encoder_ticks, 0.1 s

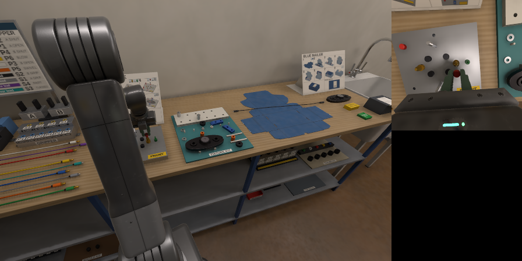R joints 3 31 90 -3 47 11, 566 -103 104, 20 -6 -98, -21 -98 1, 16. Torso joints 454. Camera -92 -38 627, 69 -35 -63, -45 -89 0
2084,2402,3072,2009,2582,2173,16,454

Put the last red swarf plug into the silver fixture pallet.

1994,2380,3108,1997,2575,2260,8,454
